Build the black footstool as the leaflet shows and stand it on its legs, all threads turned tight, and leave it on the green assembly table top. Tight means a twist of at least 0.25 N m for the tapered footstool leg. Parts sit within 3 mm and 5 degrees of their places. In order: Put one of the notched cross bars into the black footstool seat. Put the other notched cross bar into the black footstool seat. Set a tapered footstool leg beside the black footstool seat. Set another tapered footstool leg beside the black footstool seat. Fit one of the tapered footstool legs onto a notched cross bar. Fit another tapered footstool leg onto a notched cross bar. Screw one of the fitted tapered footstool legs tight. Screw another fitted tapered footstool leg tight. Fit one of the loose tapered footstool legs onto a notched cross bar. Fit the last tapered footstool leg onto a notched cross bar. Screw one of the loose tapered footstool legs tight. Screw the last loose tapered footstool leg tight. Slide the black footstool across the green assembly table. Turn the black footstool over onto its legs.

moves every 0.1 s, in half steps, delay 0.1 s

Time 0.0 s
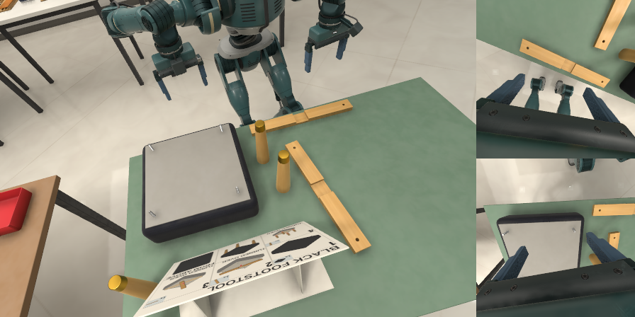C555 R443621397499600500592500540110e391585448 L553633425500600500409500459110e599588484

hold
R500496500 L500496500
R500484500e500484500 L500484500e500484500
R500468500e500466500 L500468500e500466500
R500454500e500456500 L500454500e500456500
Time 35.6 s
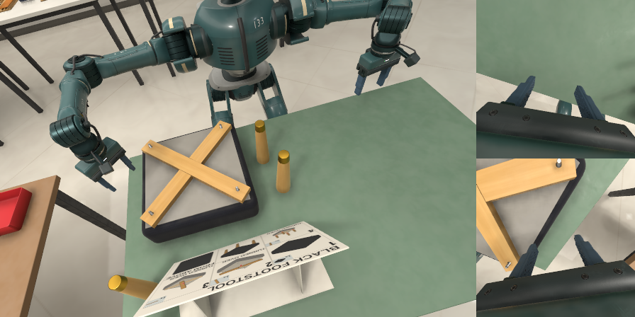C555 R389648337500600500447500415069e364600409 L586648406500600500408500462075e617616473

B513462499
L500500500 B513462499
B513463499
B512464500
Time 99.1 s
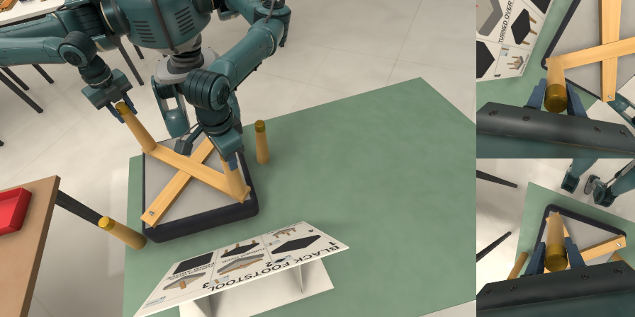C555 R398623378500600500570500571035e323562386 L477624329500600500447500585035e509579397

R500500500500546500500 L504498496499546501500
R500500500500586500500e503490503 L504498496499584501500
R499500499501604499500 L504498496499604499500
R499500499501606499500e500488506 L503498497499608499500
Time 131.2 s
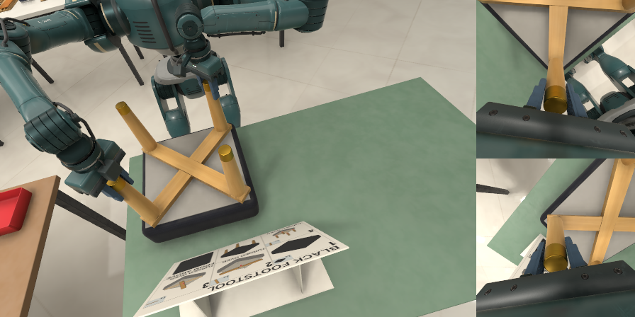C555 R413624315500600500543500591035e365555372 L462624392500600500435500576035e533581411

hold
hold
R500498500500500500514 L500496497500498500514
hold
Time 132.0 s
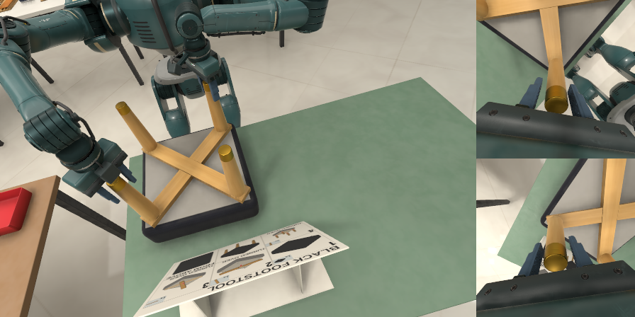C555 R413624315500600500546500589049e365555372 L462623391500600500438500578049e533581411

R500500500500416500500 L500500500500416500500
R500500500500398500500 L501500501500398500500
R499500501499394501500e497506497 L501500501499394501500e503488503
R500500500497394500500 L500500500499394501500
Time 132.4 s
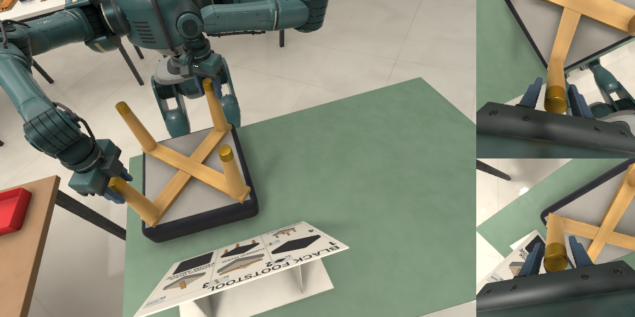C555 R413624315500600500495500600049e364557371 L462623392500600500407500537049e533580411

R500500500499396499500 L500500500500394500500
R499500499500394500500 L500500500500394500500
R499500499499394501500 L500500500500394500500
R500500500499394501500 L500500500500394500500e501486501
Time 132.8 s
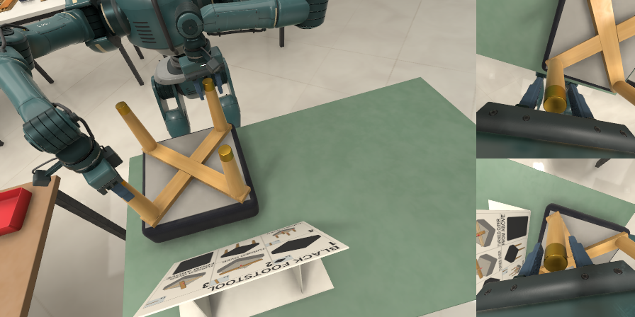C555 R413624315500600500425500566049e363559371 L462623392500600500409500459049e533578412

R500500500499394501500 L500500500500394500500
R500500500500396500500 L500500500500394500500
R500500500500394500500 L500500500499394501500
R500500500499394499500 L500500500499396501500
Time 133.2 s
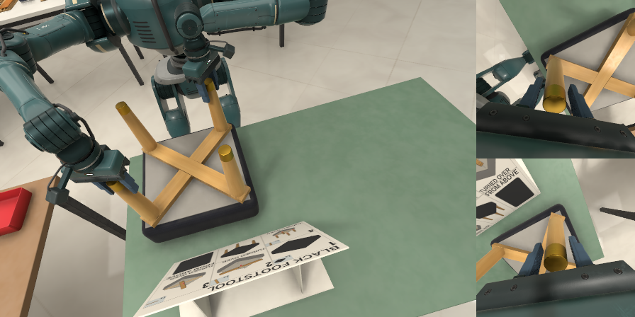C555 R413624315500600500400500492049e362562370 L462623392501600500467500406049e533576412

R500500500500394500500 L499500501501394501500
R500500500499394501500e500502500 L499500501501392501500
R501500501497394500500 L500500500500394500500
R500500500499394499500 L500500500500396500500e499486501
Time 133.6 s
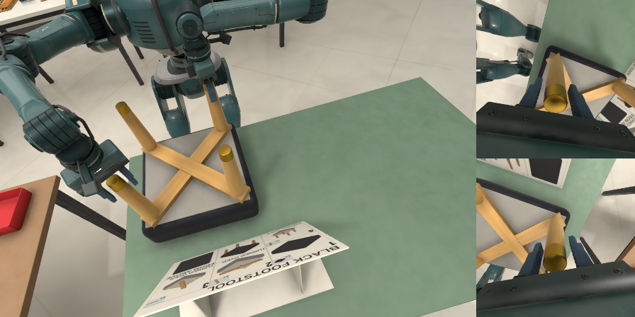C555 R413624315500600500437500423049e362563370 L461623392500600500545500411049e534575412

R499500499500394500500 L500500500500394500500
R500500500499394501500 L501500499500392500500
R501500501499394501500 L500500500500394500500
R500500500500394500500 L500500500500394500500
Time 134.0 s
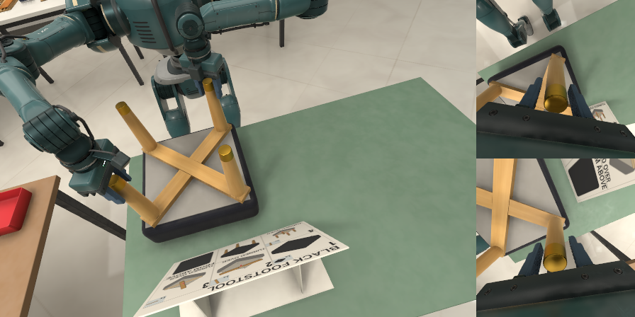C555 R413624315500600500511500401049e361565369 L462623392500600500595500470049e534573413

R499500499500394500500 L500500500500394500500
R499502499499394501500 L500500500500394500500e500484503
R500500500499394501500 L499500501500394500500
R500500500500394500500 L500500500500394500500
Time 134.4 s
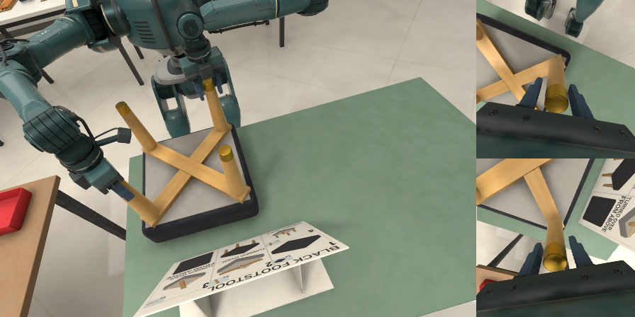C555 R413624315500600500579500439049e361567369 L462623392500600500588500547049e534571413

R500500500500392500500e500502500 L500500500500394500500
R500500500500394500500 L500500500500394500500
R500500500499402501500 L500500500500400500500
R500500500499438501500 L500500500500438500500
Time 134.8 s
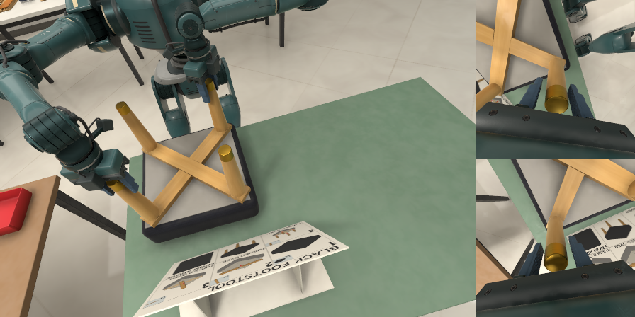C555 R413624315500600500599500515049e361568369 L462623392500600500527500596049e534568413

R500500500500478500500
hold
hold
R500500500500500500460 L500500500500500500460
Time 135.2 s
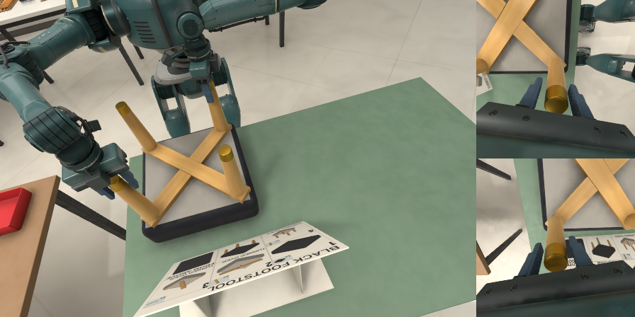C555 R413624315500600500591500541049e361568369 L462623392500600500500500600049e534567413

R500500500500500500460 L500500500500500500460
R500500500500500500460 L500500500500500500460
R500500500500500500462 L500500500500500500461
hold
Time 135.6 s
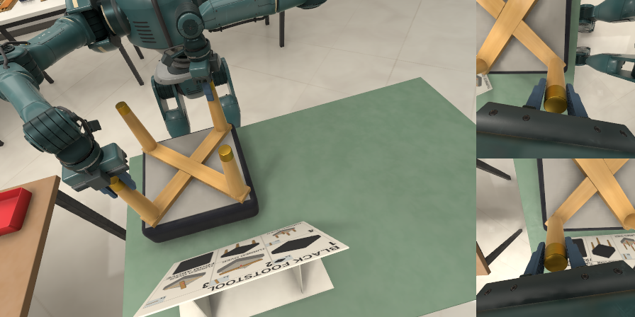C555 R413624315500600500591500541035e361569369 L462623392500600500500500600036e534567413

hold
R500500500500524500500 L500500497500524500500
R500500500500566500500 L500500497500566500500
R500500500500596500500 L500500497500596500500e499504499
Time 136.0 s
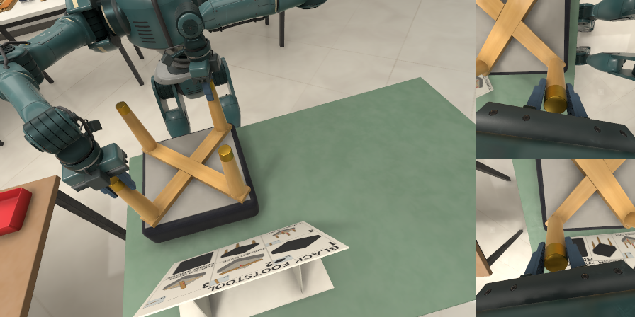C555 R413624315500600500596500528035e360568369 L462623392500600500514500599035e534568413

R500500500501606499500 L500498497500606500500
R500500500501606499500e500488503 L500498497500608500500
R500500500501606499500 L500498497500608500500
R500500500501606499500 L500498497500606500500
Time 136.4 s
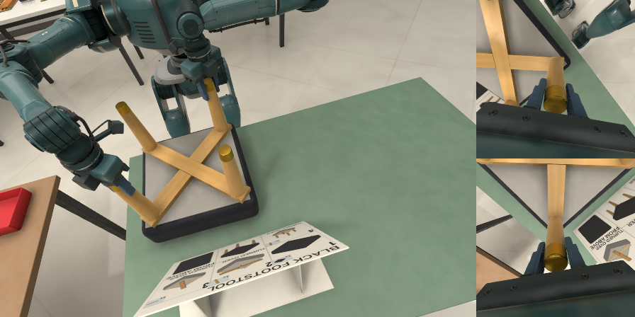C555 R413624315500600500592500461035e361567369 L462623392500600500573500568035e534570413

R500500500501606499500 L500498497500606500500
R500500500501606499500 L500498497499608499500
R501500499501606499500 L500498497499608499500e497502497
R501500499501606499500 L500498497500608500500
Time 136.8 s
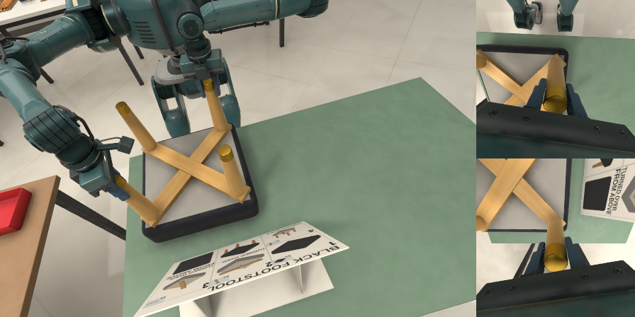C555 R413624315500600500536500407035e361566369 L462623392500600501600500495035e534573413

R501500499503606500500 L500498497500608500500
R501498499503606500500e509486503 L498498496500606500500
R501498499501606499500 L498498496499606501500
R501498499501606499500 L500498497499606501500
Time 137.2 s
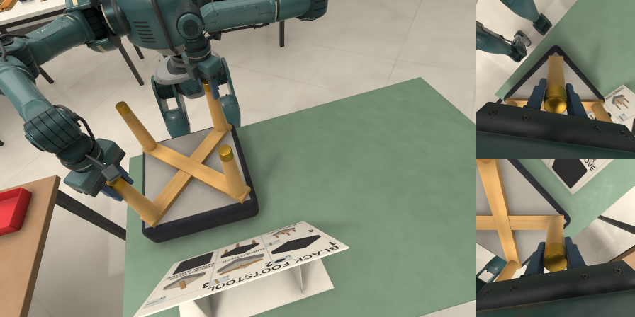C555 R413624315500600500458500409035e361564370 L462624392500600501566500425035e534574412

R501498499501606499500 L499498499499606501500
R501498499501606499500 L499498499499606501500e501500501
R501498499501606499500 L499498499500606500500
R501498499500606497500 L499498499500606500500
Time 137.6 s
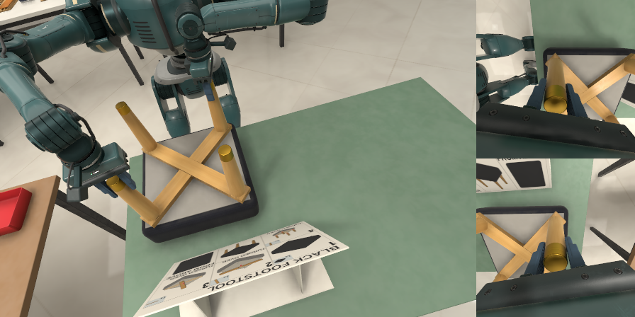C555 R413624315499600500403499477035e362562370 L462624392500600500481500402035e534576412

R501498499500606497500 L499498499500606500500
R501498499500606497500 L499498499500606500500
R501498499500606497500 L499498499500606500500
R501498499500606497500e504484504 L499498499500606500500
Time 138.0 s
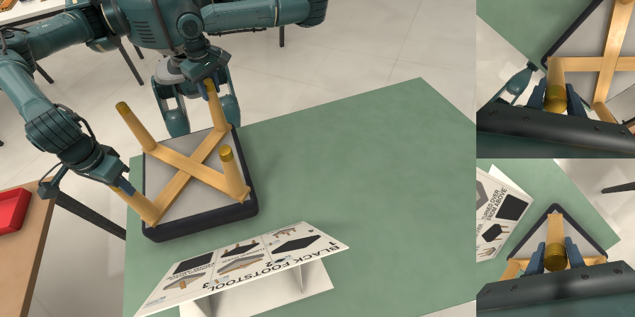C555 R413624315499600500410499544035e363560370 L462624392500600500422500437035e533578412

R501498499499606499500 L499498499500606500500
R501498499500606500500 L499496499500606500500
R500498500500606500500 L500496497500606500500e500500500
R500498500500606500500 L500496497500606500500
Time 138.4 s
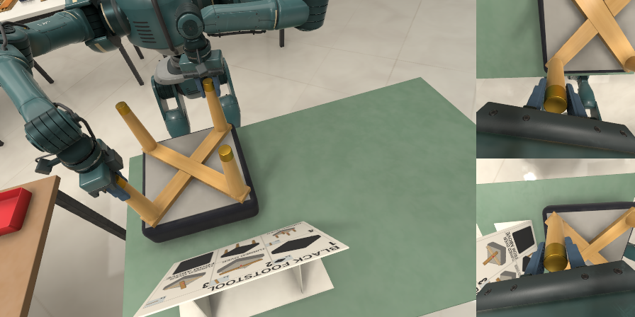C555 R413624315500600500470500595035e364558371 L462624392500600500401500512035e533580411

R500498500501606499500 L500496497500606500500
R500498500501582499500 L500496497500582500500
R500498500500540500500 L500496497500540500500
hold
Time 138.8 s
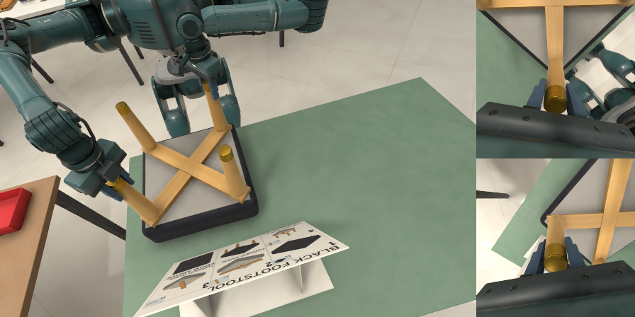C555 R413624315500600500544500590035e365556372 L462624392500600500437500577035e533581411

hold
R500498500500500500514 L500496497499498501514
hold
hold
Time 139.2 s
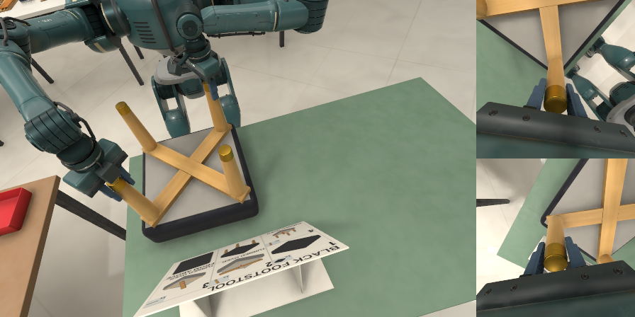C555 R413624315500600500545500589041e365556372 L462624392500600500438500578035e533581411

hold
R500502500500492500500 L501500501500492500500
R500500500500454500500 L501500501500454500500
R500500500500414500500 L500500500500414500500
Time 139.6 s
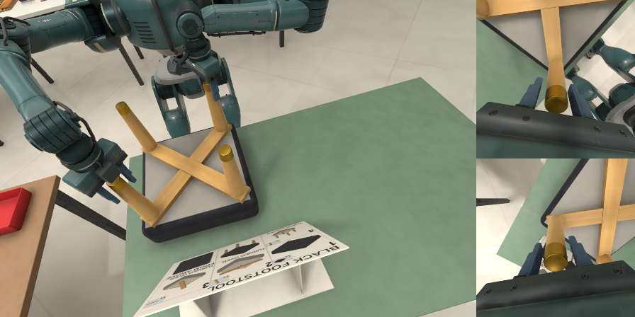C555 R413624315500600500543500590049e365556372 L462623392500600500436500577049e533581411

R500500500500396500500 L500500500500396500500e501490501
R499500501499392501500 L500500500500392500500
R500500500499390501500 L500500500500390500500
R500502500500390500500 L499502501501390501500
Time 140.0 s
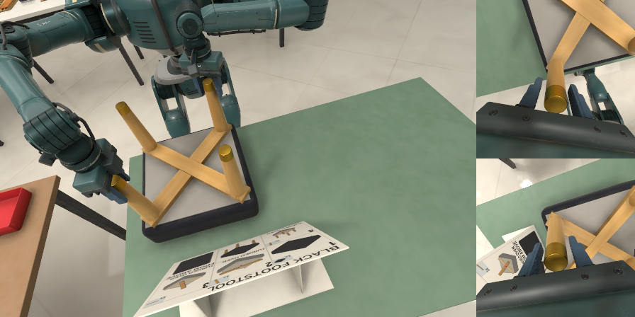C555 R413623315500600500473500596049e364558371 L462623392500600500401500515049e533579411

R499500499500392500500 L500500500501392501500e503488503
R500498500497392500500 L500500500500392500500
R500500500497392500500 L500500500500392500500
R500500500500392500500e500504500 L500500500500392500500
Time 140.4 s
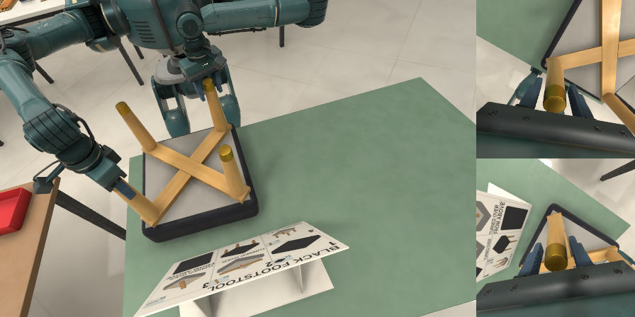C555 R413623315500600500411500546049e363560370 L462623392500600500422500438049e533577412

R500500500500392500500 L500500500500392500500
R500500500499392501500 L500500500500392500500
R500500500499392501500 L500498500500392500500
R500500500500392500500 L500500500499390501500e502484504
